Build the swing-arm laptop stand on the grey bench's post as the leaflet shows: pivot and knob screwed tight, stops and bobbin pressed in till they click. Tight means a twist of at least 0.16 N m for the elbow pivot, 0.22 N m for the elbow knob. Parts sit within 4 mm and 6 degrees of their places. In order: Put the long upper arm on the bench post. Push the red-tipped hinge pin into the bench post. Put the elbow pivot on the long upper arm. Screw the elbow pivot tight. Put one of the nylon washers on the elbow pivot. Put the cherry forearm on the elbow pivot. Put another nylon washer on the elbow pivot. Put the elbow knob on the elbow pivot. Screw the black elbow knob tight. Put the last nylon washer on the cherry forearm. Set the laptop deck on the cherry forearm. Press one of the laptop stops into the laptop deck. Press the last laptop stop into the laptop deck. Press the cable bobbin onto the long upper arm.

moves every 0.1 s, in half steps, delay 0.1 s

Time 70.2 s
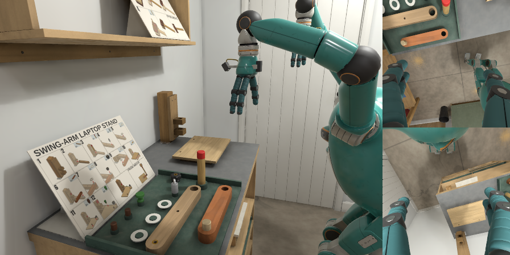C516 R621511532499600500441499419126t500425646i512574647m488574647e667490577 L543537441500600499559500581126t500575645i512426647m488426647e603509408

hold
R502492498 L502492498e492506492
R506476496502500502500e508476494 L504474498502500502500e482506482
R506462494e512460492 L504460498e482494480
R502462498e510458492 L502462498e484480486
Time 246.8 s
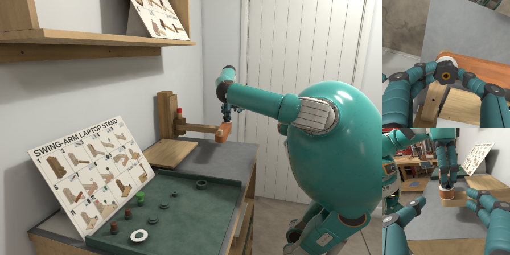C516 R558579603465517408407500536070t500456645i512542647m488543647e644590627 L547582575499600501470500405031t500525645i512478646m488476646e536537503

L494500500497598499500
L494500500498592501500e501496502
L494498502499556503500
L494498502499520503500
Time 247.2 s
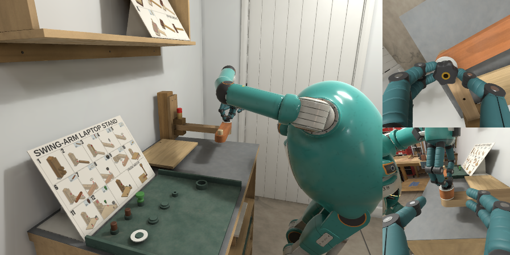C516 R558579603465517408407500536070t500456645i512542647m488543647e644590627 L546582575499600500421499439031t500525645i512477646m488476646e536537503

hold
hold
L494500500500542500500
L494500500498586501500
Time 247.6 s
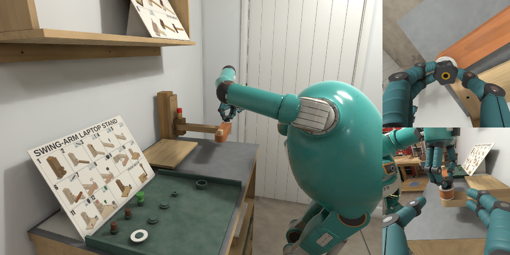C516 R558579603465517408407499536070t500456645i512542647m488543647e644590627 L546582575499600500413499451031t500525645i512477646m488476646e536538503

L492498501498602501500
L493498503498602501500
L494500502498602501500e502496504
L494500502499596503500
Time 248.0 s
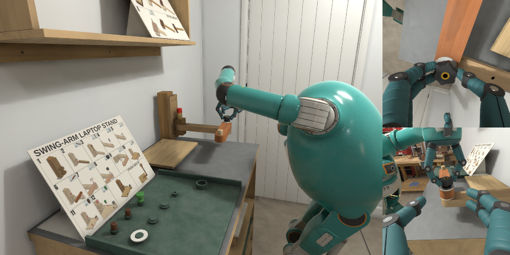C516 R558579603465517408407500536070t500456645i512542647m488543647e644590627 L546582575499600500401499516031t500524645i512477646m488475646e536539503

L494498502499560503500
hold
L496500502500504500500
L496500502500502500500
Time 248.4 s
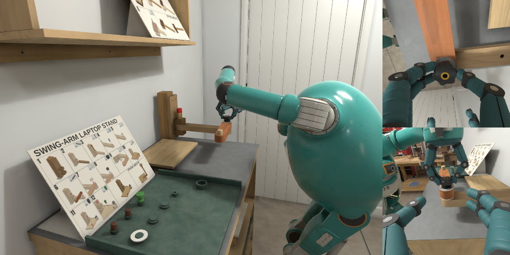C516 R558579603465517408407500536070t500456645i512542647m488543647e644590627 L545582575499600500413499550031t500524645i512477646m488475646e536538503

hold
hold
L500500500500500500500
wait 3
L498500501501500502500t500484495i500512497m500515496
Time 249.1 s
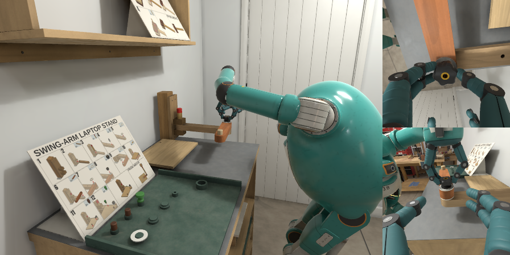C516 R557579603465517408407500536070t500456645i512542647m488543647e644590627 L546582575499600500413499550031t500524645i512477646m488475646e537538503

L496498502501498502500t500493498i500505499m500506499
L496498502501500502500t500501500i500499500m500499500
L496500502500504500500t500502500i500498500m500499500
L498500501500502500500t500503500i500498500m500498500
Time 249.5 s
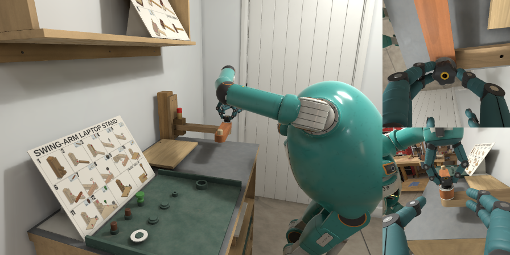C516 R558579603465517408407500536070t500456645i512542647m488543647e644590627 L545581575498600500413498550035t500525645i512474646m488473646e537538503

L498500501500498500500t500504500i500497500m500497500
Lt500511500i500490500m500490500
L500500500500502500500t500512501i500486500m500486500
Lt500510500i500489500m500490500
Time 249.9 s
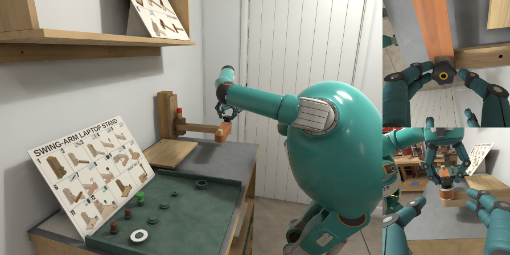C516 R557579603465517408407500536070t500456645i512542647m488543647e644590627 L545581575498600500413498549049t500533645i512468647m488466647e537538503

Lt500505500i500495500m500497500
hold
hold
L500488500
L499474498
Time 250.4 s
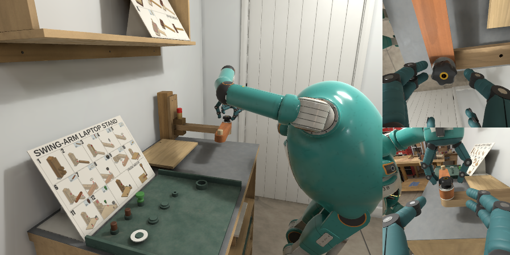C516 R557579603465517408407500536070t500456645i512542647m488543647e644590627 L545581575498600500414498550062t500540645i512461647m488460647e537538503

L497458493500498500500e502470495
L490452480500492500500e495458483
L476468451500476500500e472466453
L463488424500464500500e453478426
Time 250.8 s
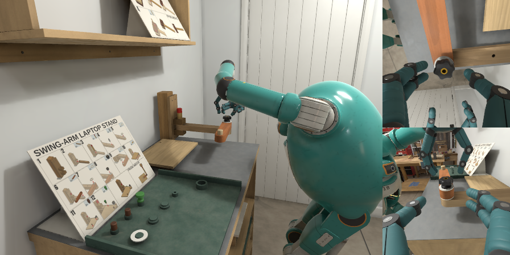C516 R558579603465517408407500536070t500456645i512542647m488543647e644590627 L544572572498600500411498546062t500540645i512461647m488461647e534531498

L457500410500456500500e450476408
L455502404500454500500
L455498404500454500500
L455502406499454498500
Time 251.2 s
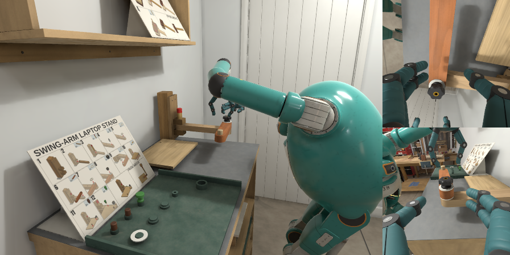C516 R557579603465517408407500536070t500456645i512542647m488543647e644590627 L534572552498600500401498514062t500540645i512461647m488461647e524528478

L453502405499454498500
L453502405500454500500e481496406
L453504405500454500500e488496401
L455506406499454498500e494500405
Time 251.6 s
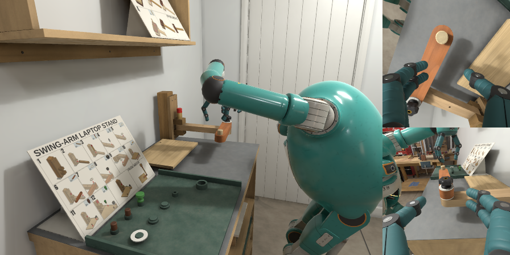C516 R557580603465517408407500536070t500456645i512542647m488543647e644590627 L524573530498600500402498479062t500540645i512461647m488461647e519528456

L454510407499454498500e500502405
L452514407500454500500
L451514406500454500500
L454516407500454500500
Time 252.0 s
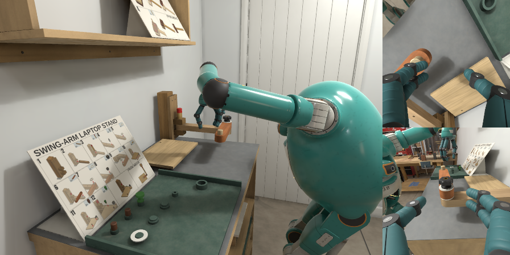C516 R557579603465517408407499536070t500456645i512542647m488543647e644590627 L516575512499600500413499450062t500540645i512461647m488461647e520529440

L454518408500454500500
L452522409500454500500
L450526408500454500500e529502428
L451526410500454500500e530500436
